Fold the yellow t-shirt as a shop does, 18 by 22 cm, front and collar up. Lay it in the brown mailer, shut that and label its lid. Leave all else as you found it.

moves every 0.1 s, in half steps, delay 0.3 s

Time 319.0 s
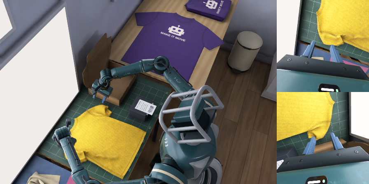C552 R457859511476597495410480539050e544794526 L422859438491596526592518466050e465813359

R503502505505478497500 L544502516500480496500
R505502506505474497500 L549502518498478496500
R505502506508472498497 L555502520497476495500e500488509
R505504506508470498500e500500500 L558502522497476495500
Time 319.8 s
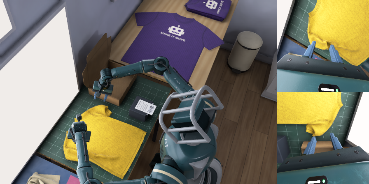C552 R459860513479598497402479506047e544796527 L440859444489597521599513493047e465810360

R505506506508470498500 L561502523499474494500
R505506506507470496500 L562504525499474494500
R504508504507470496500 L562504525497474495500
R504508504508470498500 L561504523497474495500
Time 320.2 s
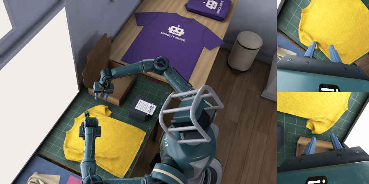C552 R460861514481598498403481484047e544796527 L453860448489598517599510511044e465809364

R505508506508470498500 L564504524497474495500
R504506509508470498500 L564506524499476494500
R504508507508470498500 L564506524497476495497
R505508506508472498500 L564506524497474495500
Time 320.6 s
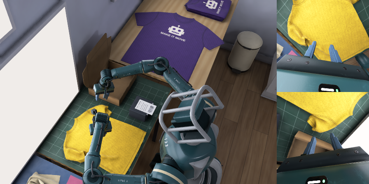C552 R461863516483598500409484462047e544797527 L465861453489599513595506530044e465809371

R505510506505472497500 L567506527497474495500
R504510509505474497500 L571508529499472494500
R504510509506478499500 L576512531499472494500e514498560
R506510508506480499500 L581514533497472495500
